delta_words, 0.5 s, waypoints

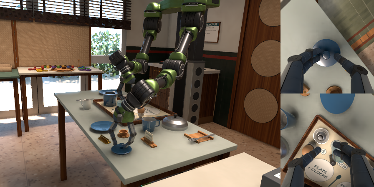R -65 313 1228, -2 100 -7, -95 0 30, 30, tips 0 -24 146, 12 23 147, -12 23 147. L -60 410 845, -5 98 -20, -97 0 25, 34, tips 0 26 146, 12 -25 147, -12 -25 147. Base. Camera 448, 1 23 97, 100 -5 0

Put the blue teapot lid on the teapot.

R left 85 up 40 away 97 tipnear 7 cw 8 tipleft 3 close 1t500500500i500500500m500500500 L down 4 near 1 tipaway 0 close 18t500491500i500509500m500511500 B500500500
